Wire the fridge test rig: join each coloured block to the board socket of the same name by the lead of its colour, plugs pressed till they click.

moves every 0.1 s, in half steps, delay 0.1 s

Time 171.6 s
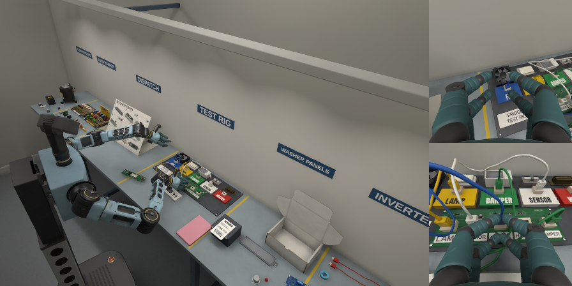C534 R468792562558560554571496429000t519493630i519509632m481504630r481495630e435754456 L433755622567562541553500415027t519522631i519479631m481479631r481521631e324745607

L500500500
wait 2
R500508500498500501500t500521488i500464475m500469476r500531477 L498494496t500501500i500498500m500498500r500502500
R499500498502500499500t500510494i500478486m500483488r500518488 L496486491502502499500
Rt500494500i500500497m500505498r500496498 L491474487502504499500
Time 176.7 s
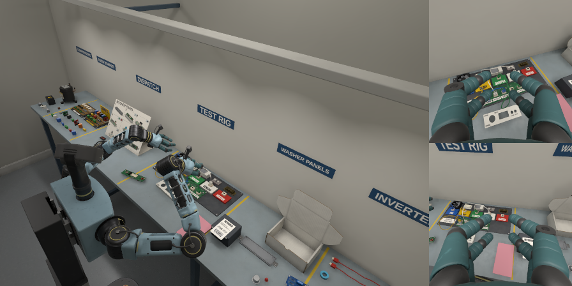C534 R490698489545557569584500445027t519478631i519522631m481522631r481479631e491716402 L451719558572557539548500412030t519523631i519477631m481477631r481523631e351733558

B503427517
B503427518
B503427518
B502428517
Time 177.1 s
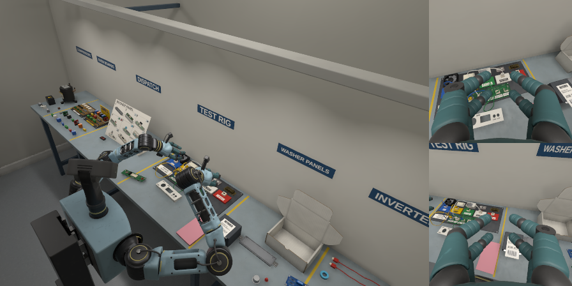C534 R509699474542557571586500449027t519478631i519522631m481522631r481479631e514716387 L466719541570557543553500415030t519523631i519477631m481477631r481523631e367733536

B502429517
B502431517
B502434516
B502437515
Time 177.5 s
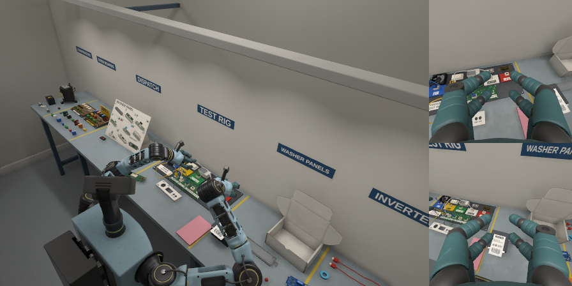C534 R527698459538557573589500454027t519478631i519522631m481522631r481479631e537716373 L481719524568557546557500418030t519523631i519477631m481477631r481523631e382733514

B502440514
B502443514
B501448513
B501452512
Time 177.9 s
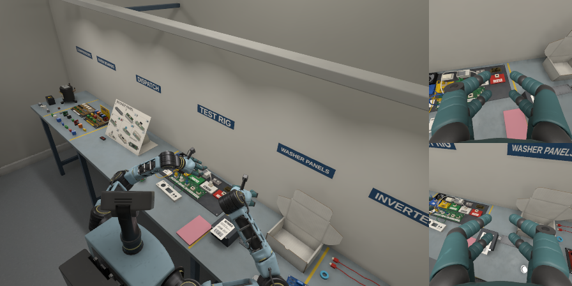C534 R544699449535557574590500457027t519478631i519522631m481522631r481479631e557716362 L495719512566557549560500420030t519523631i519477631m481477631r481523631e397733497

B501457510
B501462509
B501468508
B501473506
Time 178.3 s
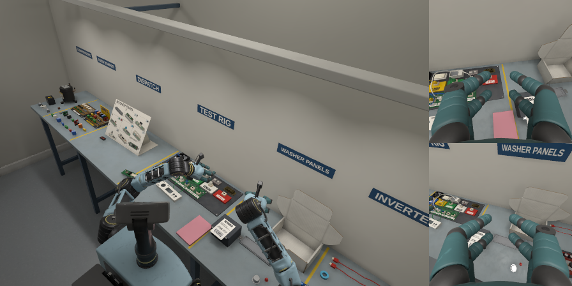C534 R555699441533557575592500460027t519478631i519522631m481522631r481479631e572716355 L505719502564557551562500422030t519523631i519477631m481477631r481523631e408733484

B501479505
B500485504
B500491502
B501496501
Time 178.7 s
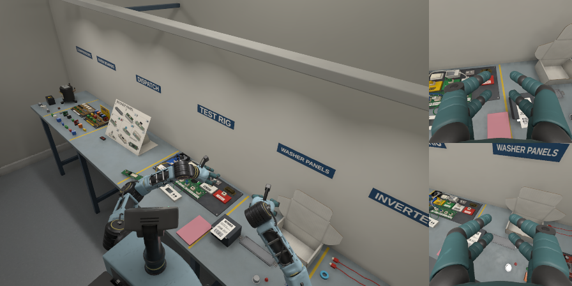C534 R561699438532557576592500461027t519478631i519522631m481522631r481479631e580716352 L510719499563557552563500423030t519523631i519477631m481477631r481523631e413733478

B504494501
B510486503
B517475505
L511500495501500502500 B523465508
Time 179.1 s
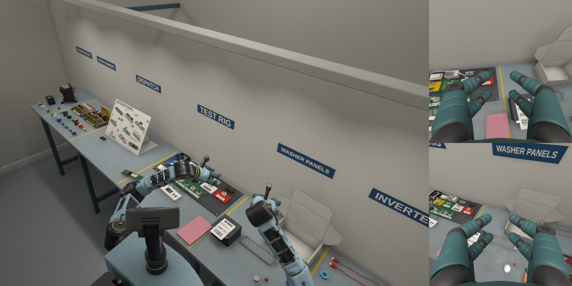C534 R563698439532557576592500462027t519478631i519522631m481522631r481479631e584716351 L511719499564557552564499423030t519523631i519477631m481477631r481523631e416733478

B528457509
L506498495 B533452510
B536448511
B538444512
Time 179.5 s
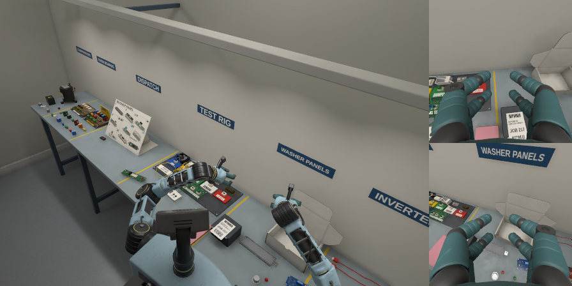C534 R585699440529557577593500464027t519478631i519522631m481522631r481479631e604716353 L531719499562557554566500425030t519523631i519477631m481477631r481523631e434733476

B539442513
B539443512
B538446512
B535449511
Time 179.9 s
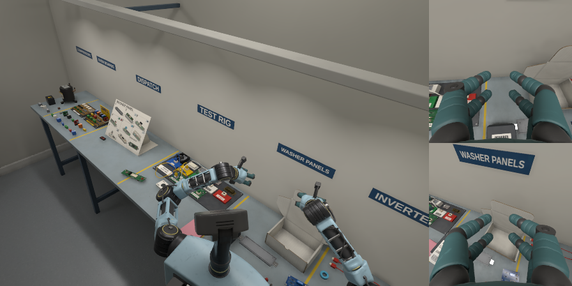C534 R610699444527557578595500467027t519478631i519522631m481522631r481479631e632716358 L555719501560557556568500427030t519523631i519477631m481477631r481523631e458733474

B531455510
B526461508
R492496497 B521470506
B515478505
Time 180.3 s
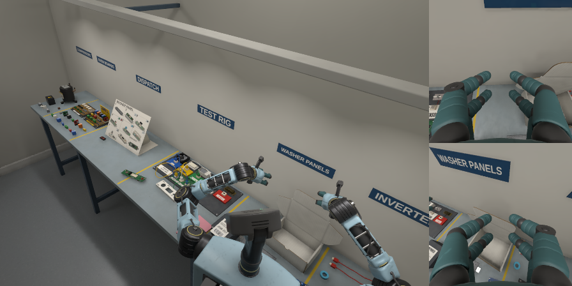C534 R630699447524557578595500470027t519478631i519522631m481522631r481479631e655716362 L573719503558557558570500429030t519523631i519477631m481477631r481523631e478733473

B508489503
hold
hold
hold
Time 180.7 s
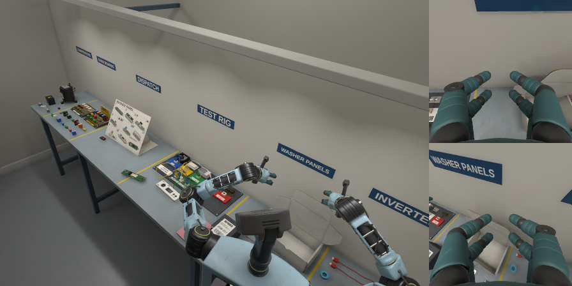C534 R635699448524557579596500471027t519478631i519522631m481522631r481479631e663716364 L577719503558557558571500430030t519523631i519477631m481477631r481523631e484733473

hold
hold
R510480506505498497500
R514452515513494494500
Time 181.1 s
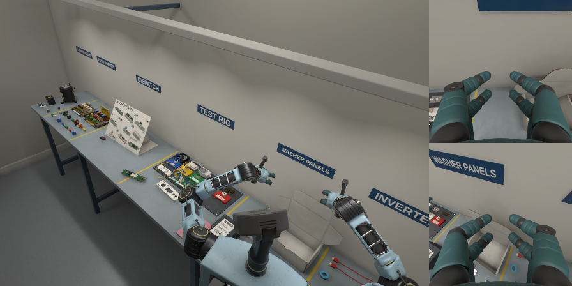C534 R634699448524557579596500471027t519478631i519522631m481522631r481479631e662716364 L577719504558557558571500430030t519523631i519477631m481477631r481523631e484733473

R523416524522490487500
R535390530532486480500
R544372530540484472500
R550362525544482467500
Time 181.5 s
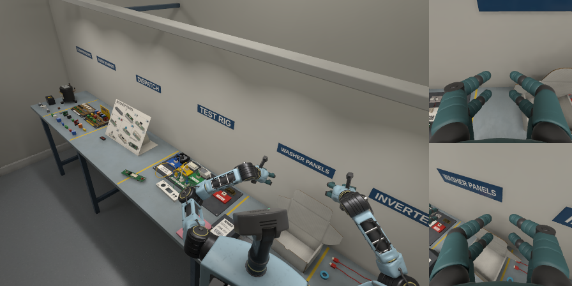C534 R638686452523546586597497476027t519478631i519522631m481522631r481479631e662714365 L576719503558557558571500430030t519523631i519477631m481477631r481523631e484733473

R552356515546482462500e502484486
R551354504548484457500
R547356492549486449500
R545362482551486444500
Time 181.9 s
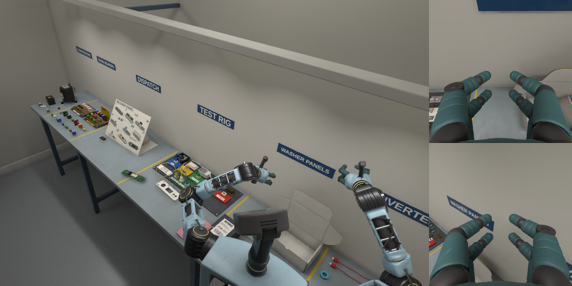C534 R646665455521522595597483483027t519478631i519522631m481522631r481479631e662712364 L577719503558557558571500430030t519523631i519477631m481477631r481523631e484733473

R539372474549488440500
R533384468548488439500
R525396461547490437500
R519408457544492436500
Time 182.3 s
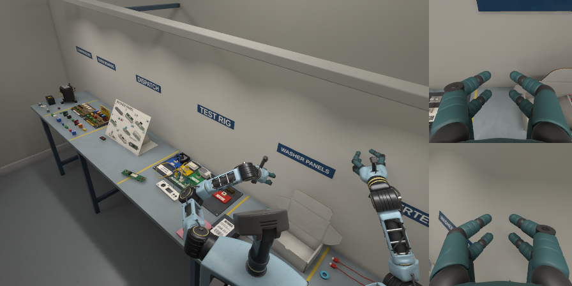C534 R652645452516492598589459482027t519478631i519522631m481522631r481479631e663712360 L577719503558557558571500430030t519523631i519477631m481477631r481523631e484733473

R511420454543494434500e508516463
R504430454541494433500
R496444455538494432500
R491456458536494433500
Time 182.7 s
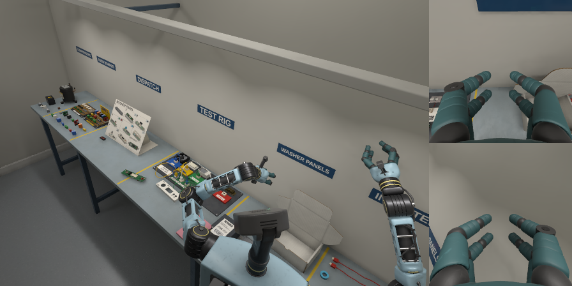C534 R653633446505468595572435474027t519478631i519522631m481522631r481479631e664714355 L577719503558557558571500430030t519523631i519477631m481477631r481523631e484733473

R487468460535496431500
R482478462534496432500
R477490467533498431500
R473500468533498431500
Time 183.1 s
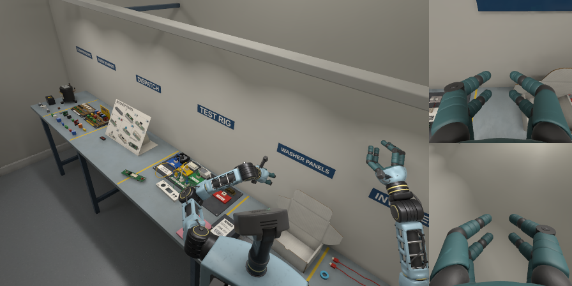C534 R651628440488453587546419463027t519478631i519522631m481522631r481479631e665716351 L577719503558557558571500430030t519523631i519477631m481477631r481523631e484733473

R470512475530498430500
R470522479530498430500
R468536485527498429500
R467546487527498427500
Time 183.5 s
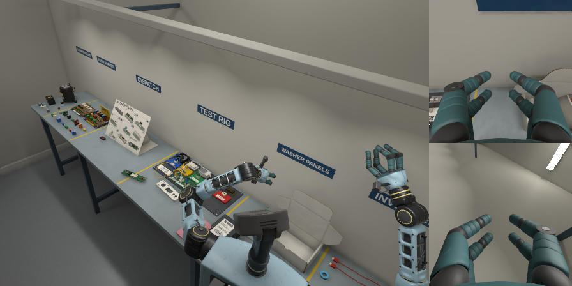C534 R647629436469448580516415451027t519478631i519522631m481522631r481479631e665723353 L577719503558557558571500430030t519523631i519477631m481477631r481523631e484733473

R466558490527496427500
R466568494524496426500
R470580499521496425500
R472590502521496425500
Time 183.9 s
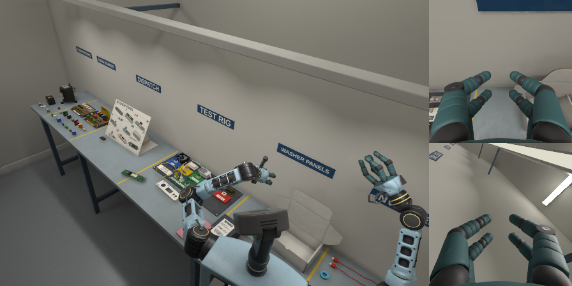C534 R642638435450454573486421440027t519478631i519522631m481522631r481479631e662732362 L577719503558557558571500430030t519523631i519477631m481477631r481523631e484733473

R476600505519494424500e486530522
R481610507517494425500e490526512
R487620509514494424500e493522504
R493628508511494423500e496520495
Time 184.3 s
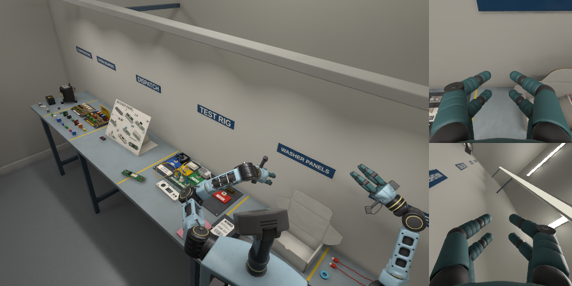C534 R638654436433470568459438433027t519478631i519522631m481522631r481479631e660737366 L577719503558557558571500430030t519523631i519477631m481477631r481523631e484733473

R499638507508492425500e497518490
R505644506506492426500
R511648504502490428500
R517650503501490428500
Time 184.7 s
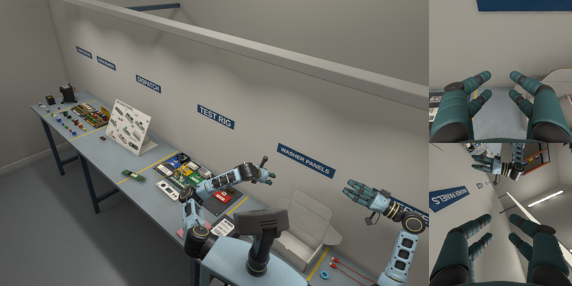C534 R638675438424495565442461429027t519478631i519522631m481522631r481479631e659741365 L577719503558557558571500430030t519523631i519477631m481477631r481523631e484733473

R521650498498490432500
R526648494497490435500
R531648490494492438500e505514460
R533646486491492440500
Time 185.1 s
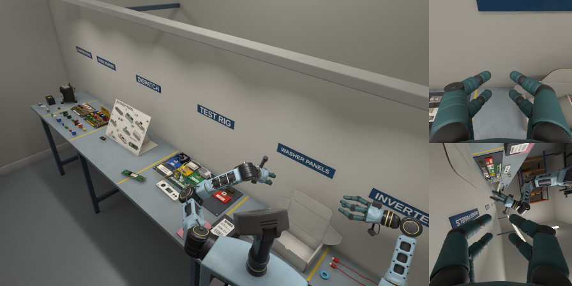C534 R642699438424522561435483426027t519478631i519522631m481522631r481479631e659744361 L577719503558557558571500430030t519523631i519477631m481477631r481523631e484733473

R535646481487492442500
R538644477486492444500
R540644474484492445500
R541642471481492447500
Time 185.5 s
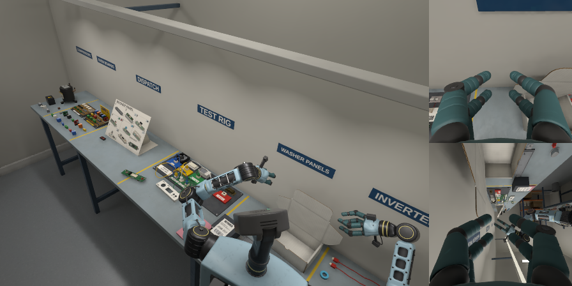C534 R648722435432547556435498424027t519478631i519522631m481522631r481479631e659747354 L577719503558557558571500430030t519523631i519477631m481477631r481523631e484733473

R544640467477494449500
R545640465476494451500
R547640464473496453500
R545640465472498456500
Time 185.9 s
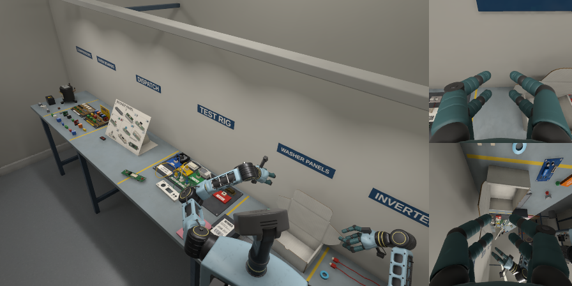C534 R655744431445569548439506421027t519478631i519522631m481522631r481479631e659748347 L577719503558557558571500430030t519523631i519477631m481477631r481523631e484733473

R545640469468502458500
R542640477465506461500
R537636498464512468500
R527624518466518476500
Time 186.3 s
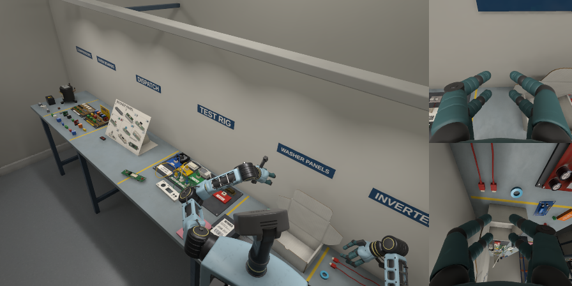C534 R662766426462585535439506421027t519478631i519522631m481522631r481479631e659749341 L577719503558557558571500430030t519523631i519477631m481477631r481523631e484733473

R516598532474520484500
R507568537482518491500
R501538529
L496498497
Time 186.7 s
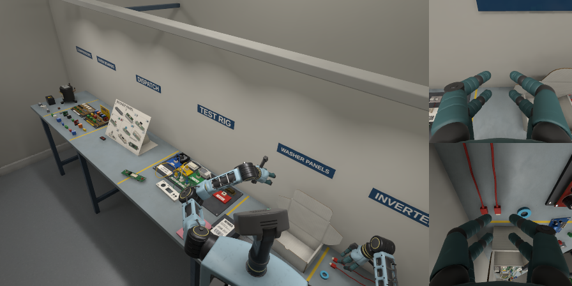C534 R666782430472592526433500426027t519478631i519522631m481522631r481479631e658752345 L577719504558557558571500430030t519523631i519477631m481477631r481523631e484733473

hold
hold
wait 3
R497498499
R496498500
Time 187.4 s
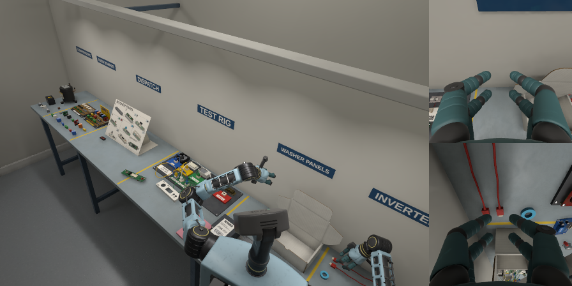C534 R666783432473593526431500427027t519478631i519522631m481522631r481479631e657753348 L577719503558557558571500430030t519523631i519477631m481477631r481523631e484733473

hold
hold
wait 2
R498508501504500505500t500503499i500496499m500497499r500504499
R498520501510500511500t500511496i500484495m500484495r500517494
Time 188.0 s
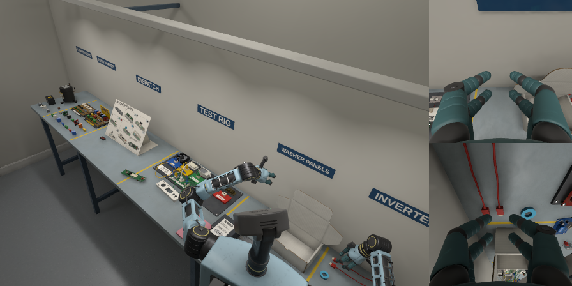C534 R665783432473593526431500427027t519478631i519522631m481522631r481479631e657753348 L577719503558557558571500430030t519523631i519477631m481477631r481523631e484733473

R497536504517500516500t500504499i500494499m500495499r500506499
R495546504522500523500t500512496i500482493m500482493r500518493
R495548507522500523500t500496503i500506503m500505503r500493503
R493546508519498522500t500496502i500507503m500506503
